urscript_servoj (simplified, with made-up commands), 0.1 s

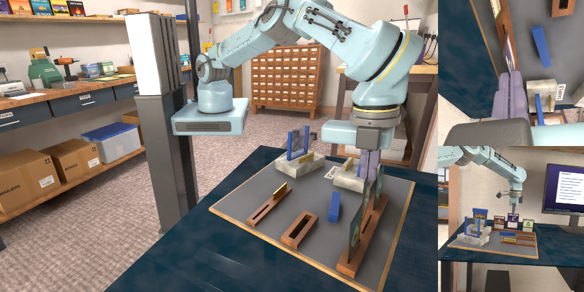R joints 46 67 -32 48 10 81 25, 456 -588 127, 6 -4 -100, -87 48 -7, 0. Torso joints 497. Base. Camera 281 -1010 359, -20 90 -40, 98 18 -7
servoj([0.7958, 1.1621, -0.5506, 0.8392, 0.1781, 1.4118, 0.4357])
rq_move(255)
set_torso([0.497])
set_base([0.000, 0.000, 0.0000])

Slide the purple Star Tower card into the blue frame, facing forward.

servoj([0.7796, 1.0539, -0.4826, 1.0102, 0.1401, 1.3346, 0.1884])
set_base([0.000, 0.000, -0.0001])
